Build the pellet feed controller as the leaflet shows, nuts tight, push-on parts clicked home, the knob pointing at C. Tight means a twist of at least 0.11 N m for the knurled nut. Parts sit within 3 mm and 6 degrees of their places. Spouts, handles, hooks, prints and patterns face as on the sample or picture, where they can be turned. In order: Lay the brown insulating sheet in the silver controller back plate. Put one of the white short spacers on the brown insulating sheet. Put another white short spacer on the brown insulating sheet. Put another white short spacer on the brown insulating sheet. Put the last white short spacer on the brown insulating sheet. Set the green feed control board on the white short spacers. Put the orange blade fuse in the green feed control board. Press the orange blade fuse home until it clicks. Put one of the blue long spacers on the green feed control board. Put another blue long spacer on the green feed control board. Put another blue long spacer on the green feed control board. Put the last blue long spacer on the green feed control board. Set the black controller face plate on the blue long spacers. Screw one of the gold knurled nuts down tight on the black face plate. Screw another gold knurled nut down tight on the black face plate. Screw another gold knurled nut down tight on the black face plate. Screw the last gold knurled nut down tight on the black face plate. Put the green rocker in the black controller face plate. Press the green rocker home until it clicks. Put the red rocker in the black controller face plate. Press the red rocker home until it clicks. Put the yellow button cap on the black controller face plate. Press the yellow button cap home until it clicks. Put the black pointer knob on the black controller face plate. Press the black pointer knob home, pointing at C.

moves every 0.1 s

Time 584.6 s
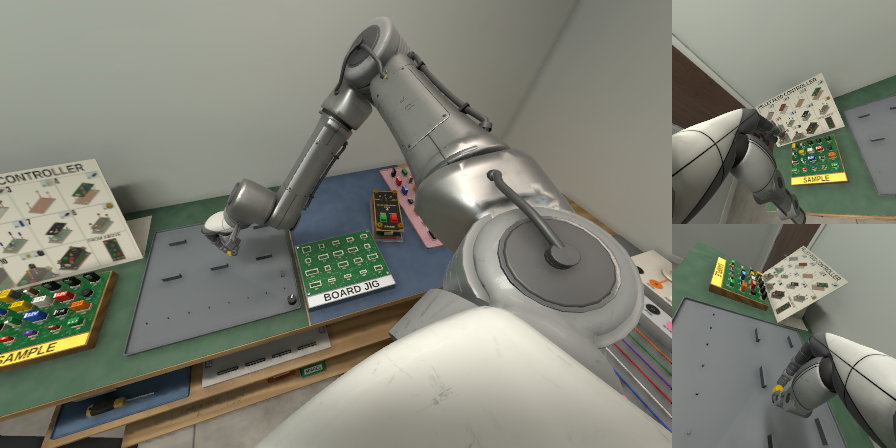C549 R431635345496600502405496531002t516537634i517561636m507549568r489546560e520533364 L351556274500600500563500423104t509510633i525388635m506387635r489387631e355553180 E461548

R550500521500491500500t500508498
R550501521499491499500t500508498
R549500521499490499500t500508498
R549500521499490500500t500508498
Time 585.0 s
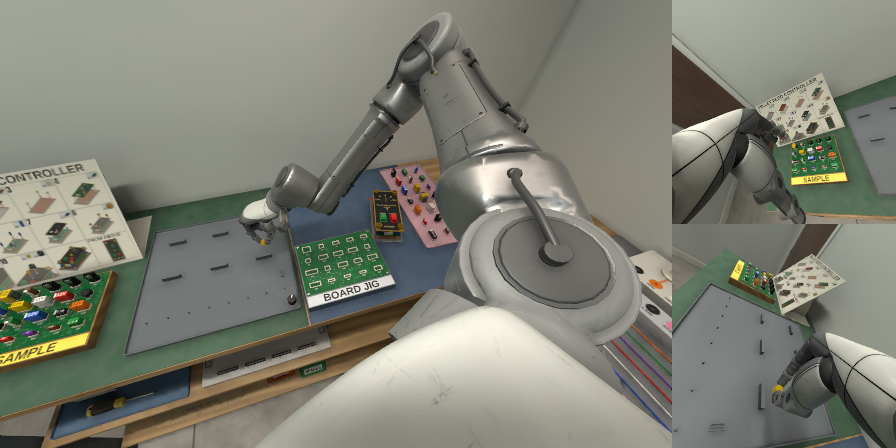C549 R452635354496600501401496516002t516537634i517561636m507549568r489546560e544531366 L351555274500600500563500423104t509510633i525388635m506387635r489387631e355553180 E461548

R550500521499491500500t500508498
R550500522500491500500t500508498
R549500521500491499500t500508498
R548500521500491499500t500508498
